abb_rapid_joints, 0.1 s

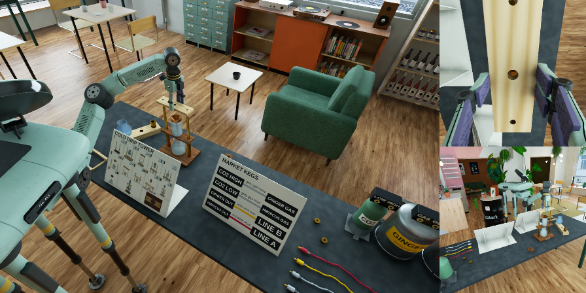R joints -5 123 83 61 63 111 -133, 703 -294 364, 0 0 -100, 94 -35 0, 57. Torso joints 610. Base. Camera -277 -674 1073, 71 10 -69, 19 -98 5
MoveAbsJ [-4.7,122.8,82.7,61.2,63.2,110.7,-132.9], vmax, fine, tool0;
g_MoveTo 57.3;
Set_torso [610.4];
Set_base [0.0,0.0,0.0];

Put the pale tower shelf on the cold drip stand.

MoveAbsJ [-5.6,122.3,82.5,63.0,63.2,109.6,-133.7], vmax, fine, tool0;
g_MoveTo 48.0;
